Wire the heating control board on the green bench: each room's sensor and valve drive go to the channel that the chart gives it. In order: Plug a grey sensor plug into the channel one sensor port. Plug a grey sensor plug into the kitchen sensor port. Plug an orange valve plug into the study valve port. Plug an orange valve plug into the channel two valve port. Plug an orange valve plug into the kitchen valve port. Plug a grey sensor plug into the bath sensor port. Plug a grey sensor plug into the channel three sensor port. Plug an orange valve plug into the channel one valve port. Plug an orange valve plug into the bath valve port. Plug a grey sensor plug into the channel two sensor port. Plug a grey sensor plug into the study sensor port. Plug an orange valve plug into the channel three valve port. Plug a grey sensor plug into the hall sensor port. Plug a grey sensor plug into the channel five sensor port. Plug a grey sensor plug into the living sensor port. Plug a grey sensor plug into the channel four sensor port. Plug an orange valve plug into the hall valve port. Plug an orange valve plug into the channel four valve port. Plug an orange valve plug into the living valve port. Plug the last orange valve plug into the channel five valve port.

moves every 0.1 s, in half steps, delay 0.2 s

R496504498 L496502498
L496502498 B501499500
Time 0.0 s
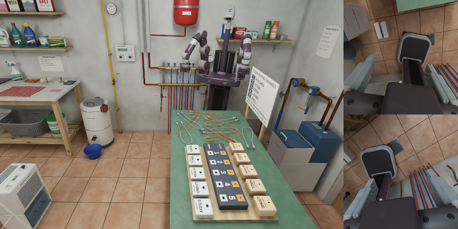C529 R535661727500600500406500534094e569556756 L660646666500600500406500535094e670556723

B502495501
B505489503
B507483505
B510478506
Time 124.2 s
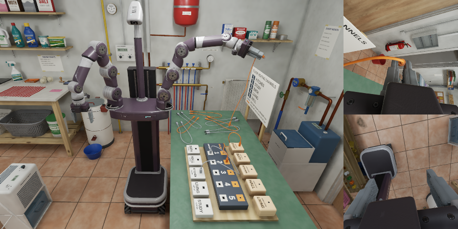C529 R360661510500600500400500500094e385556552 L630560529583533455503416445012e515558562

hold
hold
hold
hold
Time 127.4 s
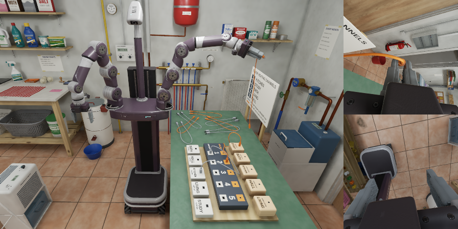C529 R360661510500600500400500500094e385556552 L630560529583533455503416445012e515558562

hold
hold
hold
hold
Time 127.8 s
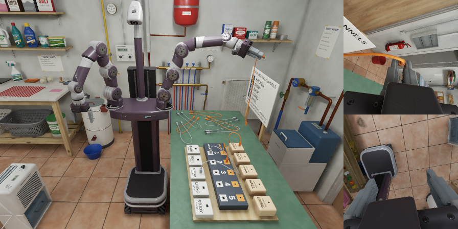C529 R360661510500600500400500500094e385556552 L630560529583533455503416445012e515558562

hold
hold
hold
hold
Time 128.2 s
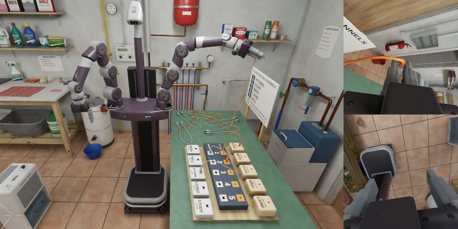C529 R360661510500600500400500500094e385556552 L630560529583533455503416445012e515558562

hold
hold
hold
hold
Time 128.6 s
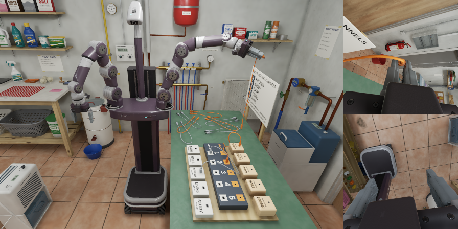C529 R360661510500600500400500500094e385556552 L630560529583533455503416445012e515558562

hold
hold
hold
hold
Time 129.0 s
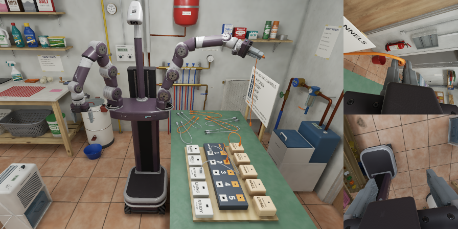C529 R360661510500600500400500500094e385556552 L630560529583533455503416445012e515558562

hold
L507526474510506501500
L517554449520514502500
L525578427527522502500
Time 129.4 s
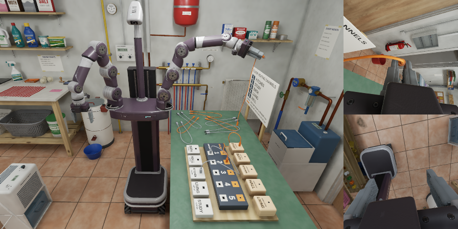C529 R360661510500600500400500500094e385556552 L630560529583533455503416445012e515558562

L523590417531526500500
L519596410531528500500
L510594411531528500500
L503596411531530500500
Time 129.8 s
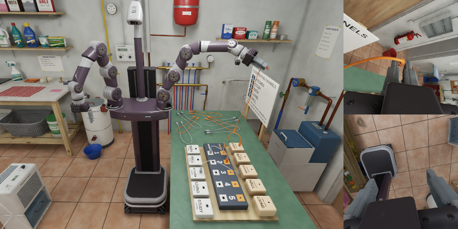C529 R360661510500600500400500500094e385556552 L633573517577541451497426433012e523562558

L498598411531530500500
L492598413529532498500
L488598413528532496500
L483600416528532496500
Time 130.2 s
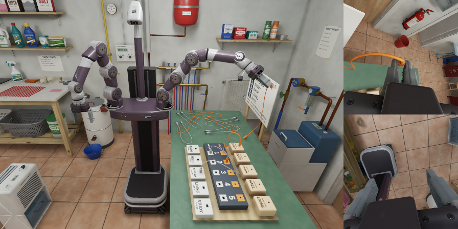C529 R360661510500600500400500500094e385556552 L636597496565554447479445419012e533569549

L477598418527532497500
L469598420526532496500
L465598423526534496500
L460598426525534494500
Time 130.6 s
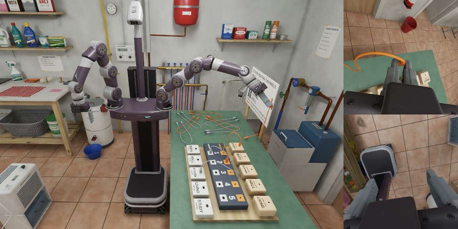C529 R360661510500600500400500500094e385556552 L633618477553565445459464417012e540578540

L457600428525534494500
L452598431525534494500
L447598434525536494500
L444600438523536495500
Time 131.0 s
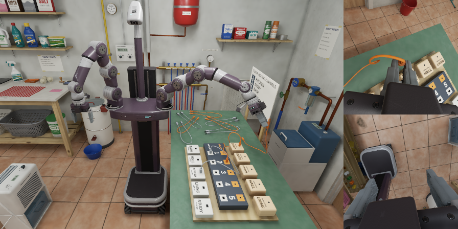C529 R360661510500600500400500500094e385556552 L625640461543573446438481424012e543587530

L445600443520532494500
L454600453516526495500
L468598464510518496500
L481586474504508500500
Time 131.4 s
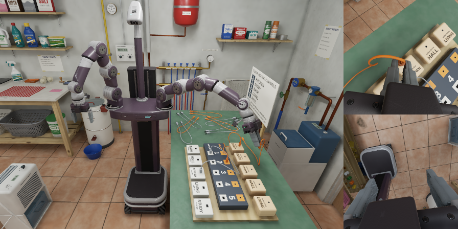C529 R360661510500600500400500500094e385556552 L614662447532581450420496441012e543599519

L489566483502502499500
L495536492
hold
hold
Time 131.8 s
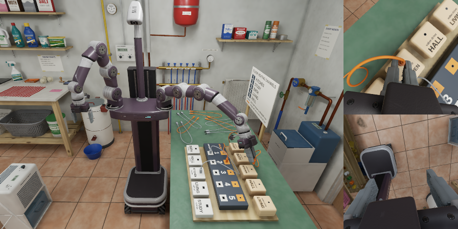C529 R360661510500600500400500500094e385556552 L609681441529583452415500448012e544610513

hold
hold
hold
L499496503
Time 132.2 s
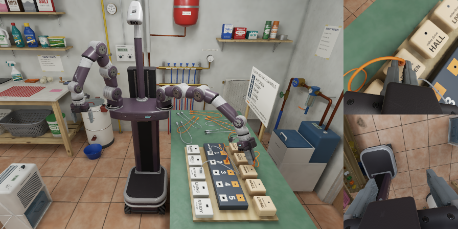C529 R360661510500600500400500500094e385556552 L609683440530583452415500448012e544611513

L499494503
hold
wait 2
L498500504
L498504504500502500500
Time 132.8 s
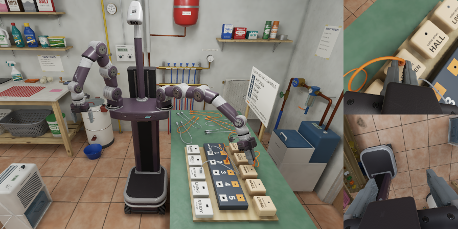C529 R360661510500600500400500500094e385556552 L609682440530583452415500447012e544611513

L497506502
L497508502
L497510502
L497510502
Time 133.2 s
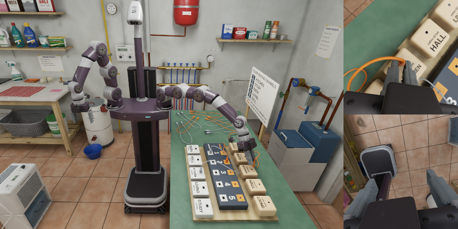C529 R360661510500600500400500500094e385556552 L609683441529583452415500448012e545612513

L497508502
L497506502
L497506502
L498506501
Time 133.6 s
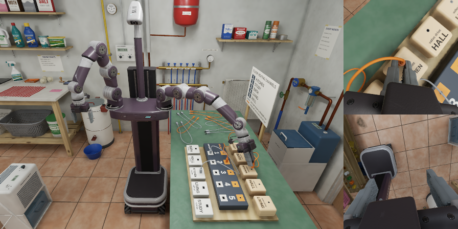C529 R360661510500600500400500500094e385556552 L609686441529583452414500448012e545613513

L498508501
L499510503
L499512503
L499514503
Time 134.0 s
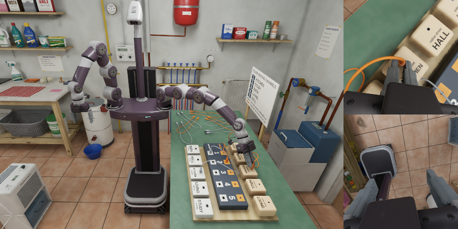C529 R360661510500600500400500500094e385556552 L609688440529583452414500448012e545614512

L499516503
L498518504
L498518504
L498522504
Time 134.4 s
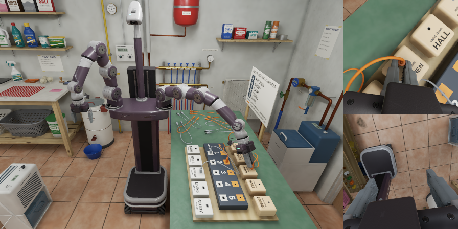C529 R360661510500600500400500500094e385556552 L609688441530582451414500448012e545615512

hold
L498522504
hold
hold
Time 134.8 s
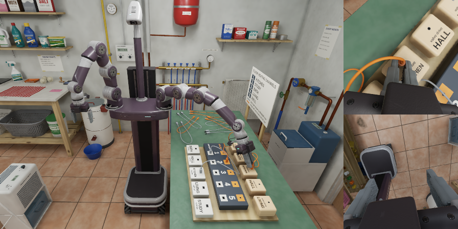C529 R360661510500600500400500500094e385556552 L608689441530581451414501448012e545615512

L498516504
L496518505
L496520505
L496524505
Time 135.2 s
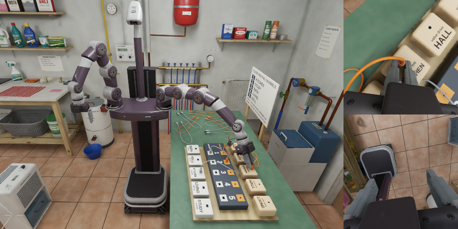C529 R360661510500600500400500500094e385556552 L608690441530582451414500448012e545615512

hold
L496526505
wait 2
L499514506
L499504506505502504515
L499500506
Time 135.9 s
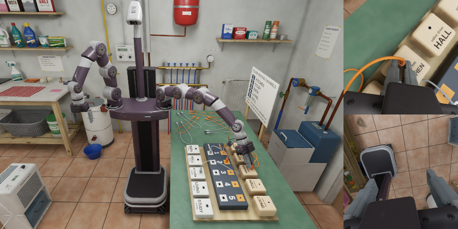C529 R360661510500600500400500500094e385556552 L608690441531581450415501448012e545615512

hold
L499496503
L496494505
L490482514
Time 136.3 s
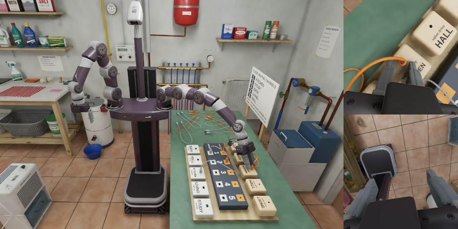C529 R360661510500600500400500500094e385556552 L609690441529583452414500449027e545615513

L483462525
L479428530
L482400528
L487388517
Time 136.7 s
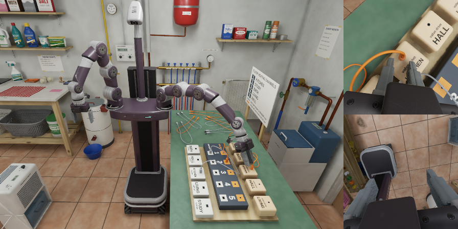C529 R360661510500600500400500500094e385556552 L607685444529583452414500449027e544609514

L492394510501500502500
L496408505
L499428503
L500456500
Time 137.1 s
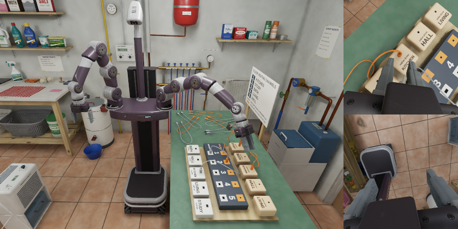C529 R360661510500600500400500500094e385556552 L604663447529582451414500449027e539594519

hold
hold
hold
R498496501 L498494504
R497486502e500486500 L498482504e500484500
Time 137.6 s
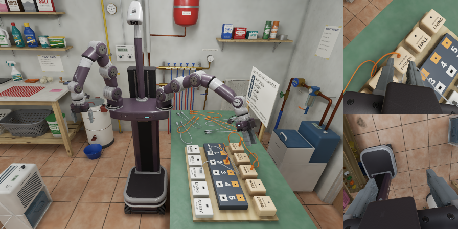C529 R360661510500600500400500500094e385556552 L605656447529583452414500449027e538591520

R498470504e500470500 L498468504e500470500
R498458504e500458500 L498456504e500458500
R499450503e502456503 L497446502e500454500
R498446501e503454505 L498442501e499454498
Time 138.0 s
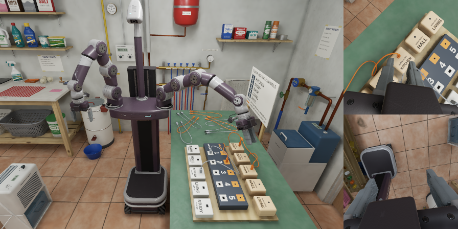C529 R360658510500600500400500500094e385553552 L605653447529583452414500449027e538588520

R498452501e501456502 L498450501e499458498
R497458502e499458498 L497456502e500458500
R497456502e500458500 L497456502e500458500
R498456504e500458500 L498456504e500458500
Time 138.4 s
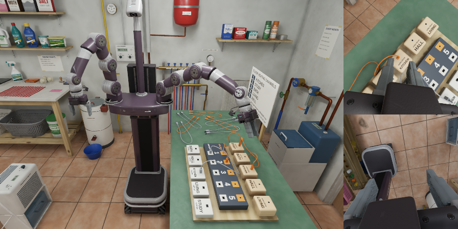C529 R360649510500600500400500500094e386543553 L605643447529583452414500449027e538578520

R498458504e500458500 L499456503e500458500
R499458503e499458498 L499456503e500458500
R498458501e499456498 L498456504e500456500
R497462502e497458495 L497458502e500456500
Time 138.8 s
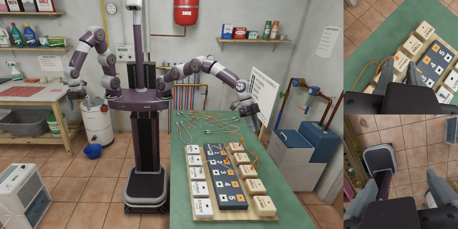C529 R360638510500600500400500500094e386534553 L605633447529583452414500449027e538569520

R497472502e495462492 L497468502e501464497
Re496478493 Le501482497
hold
hold
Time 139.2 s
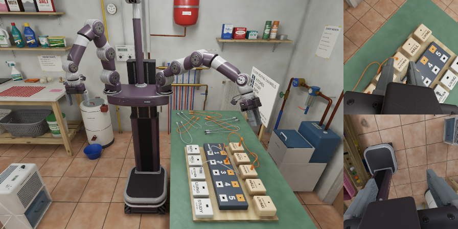C529 R360631510500600500400500500094e385526552 L605626447529583452414500449027e538560520

hold
hold
R498498504 L516514533502490503495
L533536564504480510500
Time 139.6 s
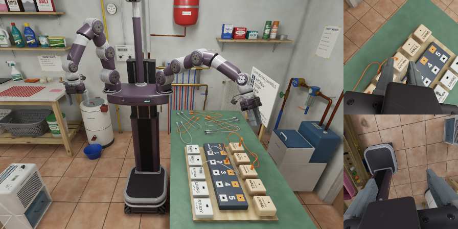C529 R360631509500600500400500500094e385525552 L605626447529583452414500449027e538560520

L546550592507472515500
L550558606508466516500
L547560612508464516500
L541560614507464515500
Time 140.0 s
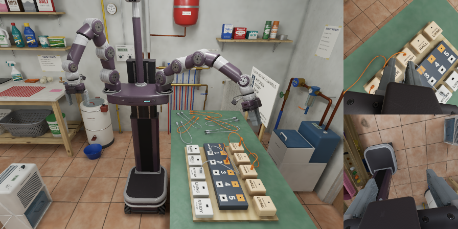C529 R360631510500600500400500500094e385525552 L611632458529586458421496438022e542561523

L533560616507466515500
L527560618508464516500
L522556621508464516500
L516554622507462515500
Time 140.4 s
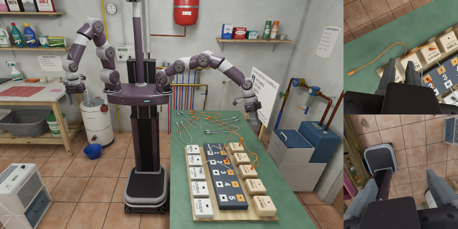C529 R360630510500600500400500500094e385525552 L620646482528591470440492420022e549565531

L509550627508462516500
L503542628508460516500
L496526633506460517500
L486514636506458517500
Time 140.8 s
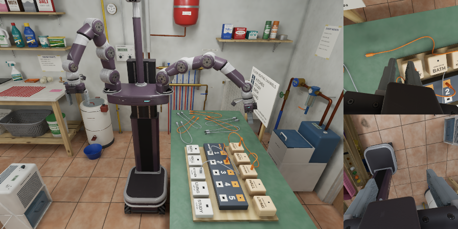C529 R360630510500600500400500500094e385525552 L625658507523595481465490407022e555569540

L478508634507456519500
L472514631507458519500
L468536622508460516500
L465562609507464515500
